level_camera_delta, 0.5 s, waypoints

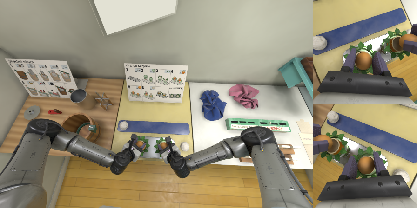R 44 742 67, -37 71 59, 85 0 53, 43. L -99 741 76, 38 74 56, 83 0 -56, 44. Base. Head 5 66. Camera 884, 0 91 41, 100 0 0

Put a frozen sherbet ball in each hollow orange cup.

R500522501500500500497 L500523499500502500497 B500500500 E496499
